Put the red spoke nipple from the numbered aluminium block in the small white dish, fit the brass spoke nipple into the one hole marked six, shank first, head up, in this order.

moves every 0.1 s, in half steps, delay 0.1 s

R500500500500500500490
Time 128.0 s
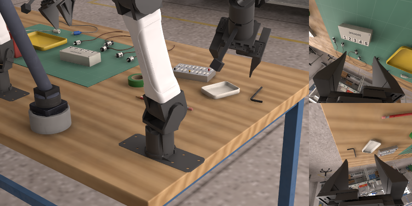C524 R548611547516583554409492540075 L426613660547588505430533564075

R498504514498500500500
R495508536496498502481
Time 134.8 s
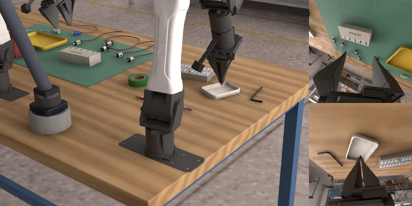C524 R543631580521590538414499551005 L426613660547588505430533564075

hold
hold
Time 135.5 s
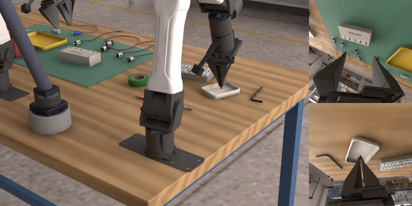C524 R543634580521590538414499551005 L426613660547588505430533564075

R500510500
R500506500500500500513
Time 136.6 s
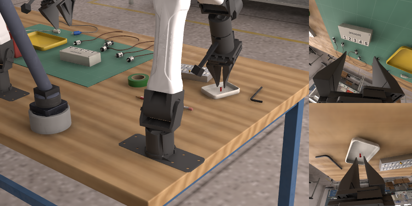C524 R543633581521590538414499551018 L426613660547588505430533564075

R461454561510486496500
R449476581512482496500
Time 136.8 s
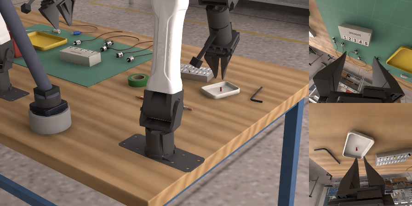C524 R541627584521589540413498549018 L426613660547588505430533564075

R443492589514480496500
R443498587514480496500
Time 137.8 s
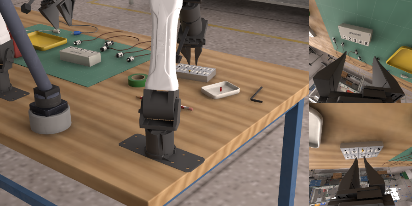C524 R524626608516581556405497531018 L426613660547588505430533564075

hold
hold
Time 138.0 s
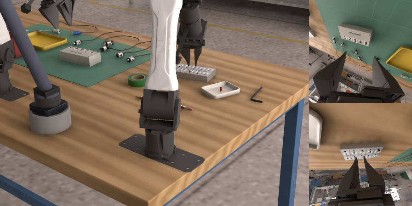C524 R523627608516581556405497531018 L426613660547588505430533564075

R494512502500500500500
R488522502
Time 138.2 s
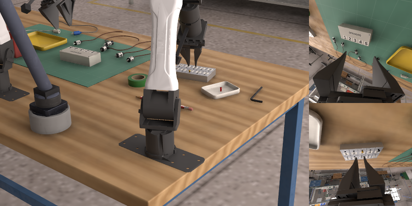C524 R523627608516582556405497531018 L426613660547588505430533564075

R488524502
R492518502
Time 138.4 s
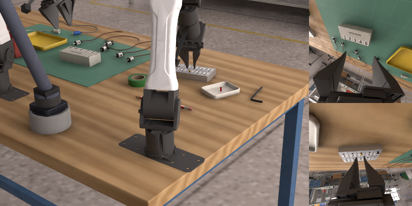C524 R522629608515582556405497530018 L426613660547588505430533564075

R496512502
hold
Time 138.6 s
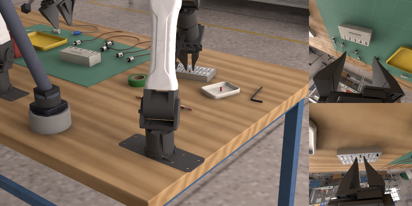C524 R521631609515582556405497530018 L426613660547588505430533564075

hold
R500502500
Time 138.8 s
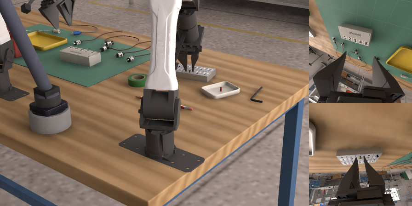C524 R521631608515582556405497530018 L426613660547588505430533564075

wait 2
R500500500500500500497
R500500500500500500497
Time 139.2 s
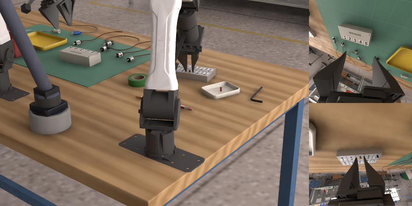C524 R521631608515582556405497530018 L426613660547588505430533564075

R500502500500500500497
hold
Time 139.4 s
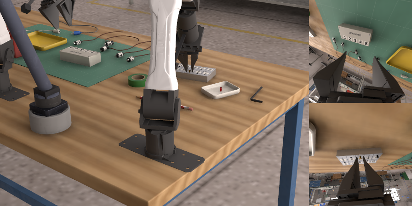C524 R521631608515582556405497530012 L426613660547588505430533564075

R500500502500500500497
hold
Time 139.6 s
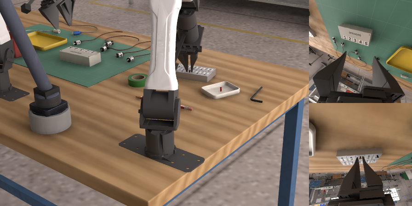C524 R521631608515582556405497530008 L426613660547588505430533564075

R500500500500500500497
R500500500
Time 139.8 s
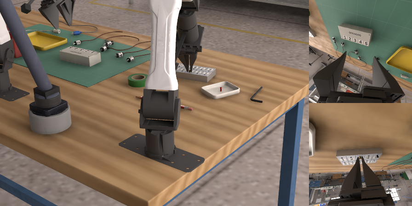C524 R521631609515582556405497530005 L426613660547588505430533564075

hold
R498498500
R498492500
R500488500500500500506
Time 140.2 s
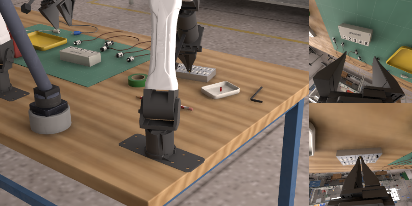C524 R521631609515582556405497530005 L426613660547588505430533564075

R500486500
R498488500
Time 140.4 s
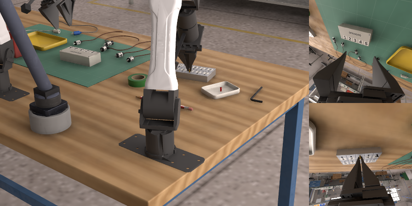C524 R521630609515582556405497530005 L426613660547588505430533564075

R500490500
R500492500
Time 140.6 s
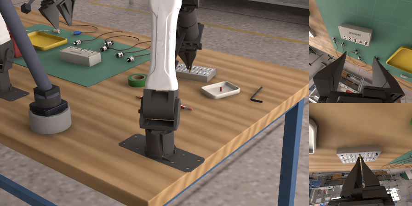C524 R521629609515582556405497530005 L426613660547588505430533564075

hold
hold
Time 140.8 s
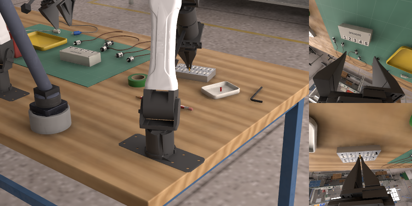C524 R521628609515582556405497530005 L426613660547588505430533564075

hold
R514486500500500500492
R532478504
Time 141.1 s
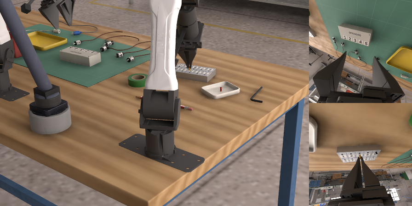C524 R521628609515582556405497530005 L426613660547588505430533564075

R552484509500500498500
R566500513
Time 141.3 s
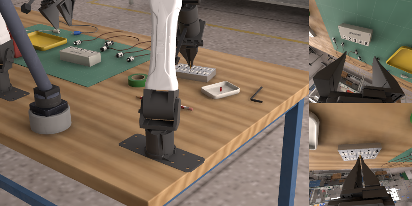C524 R524626609515582556405497530004 L426613660547588505430533564075

R560512509498500496500
R542516503498500498500
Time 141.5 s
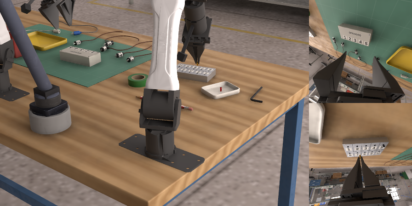C524 R530626610516581556405498530004 L426613660547588505430533564075

R526516498
R514512498
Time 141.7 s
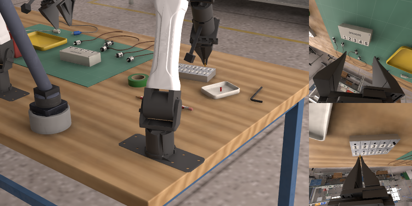C524 R534627611517581555405499530004 L426613660547588505430533564075

R506508500
R502506500
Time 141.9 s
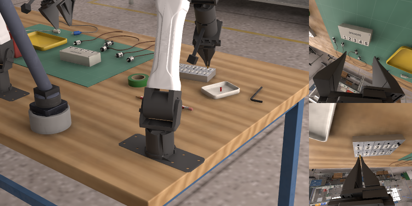C524 R536629610517582555405499531004 L426613660547588505430533564075

hold
hold
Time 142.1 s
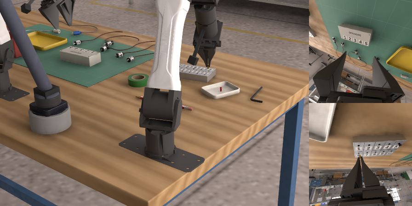C524 R536629610517581555405499531004 L426613660547588505430533564075

hold
R502502498
R502504496
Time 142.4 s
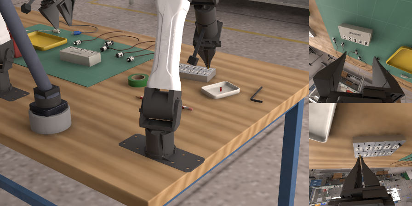C524 R536629610517581555405499531004 L426613660547588505430533564075

R502504496
R502504498
